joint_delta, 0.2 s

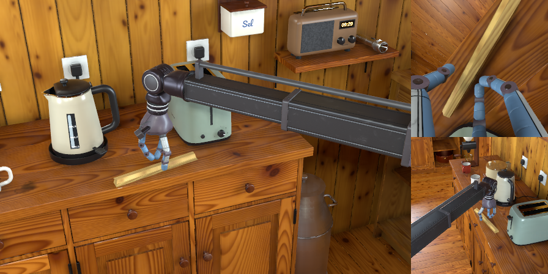R joints -84 260 259 3 -84 26, 145 979 39, -4 11 -99, 53 84 7, 33, tips 0 -56 147, 7 4 147, -8 4 147. Torso joints 684. Camera -1017 245 857, 79 38 -48, 43 -90 -2

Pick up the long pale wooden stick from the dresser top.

R486512512463459519499t500501500i500500500m500500500
